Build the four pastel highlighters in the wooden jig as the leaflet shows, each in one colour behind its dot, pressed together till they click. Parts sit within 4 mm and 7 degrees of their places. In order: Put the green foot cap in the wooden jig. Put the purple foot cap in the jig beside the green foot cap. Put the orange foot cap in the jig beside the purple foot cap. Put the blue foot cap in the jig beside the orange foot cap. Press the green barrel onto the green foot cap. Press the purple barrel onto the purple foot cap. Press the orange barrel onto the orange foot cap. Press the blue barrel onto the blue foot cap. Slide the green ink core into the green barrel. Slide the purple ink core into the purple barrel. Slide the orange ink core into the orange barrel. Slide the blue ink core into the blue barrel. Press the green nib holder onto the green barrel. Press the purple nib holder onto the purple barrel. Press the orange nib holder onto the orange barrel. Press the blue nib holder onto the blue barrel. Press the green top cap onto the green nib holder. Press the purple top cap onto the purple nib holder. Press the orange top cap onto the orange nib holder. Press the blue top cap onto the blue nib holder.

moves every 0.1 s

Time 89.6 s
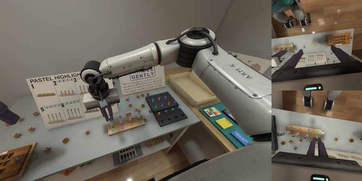C542 R463608309500600500405500469023e536524314 L397560273500600500406500467128e367519209 E481542

hold
hold
R501499501
R507494504
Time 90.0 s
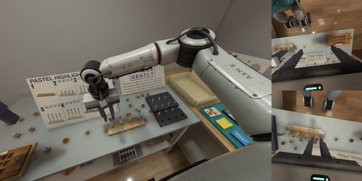C542 R463608309500600500405500469026e536524314 L397560273500600500406500467128e367519209 E481542

R515489509
R527492516
R538498522
R544502526e542499503
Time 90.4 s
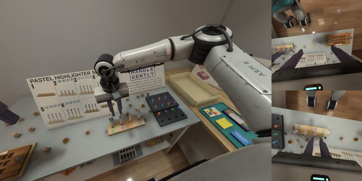C542 R474605316500600500405500469026e548522316 L397561273500600500406500467128e367519209 E481542

R545503527e542501501
R544504526e541503499
R544506526e539505497
R545507526e537505495
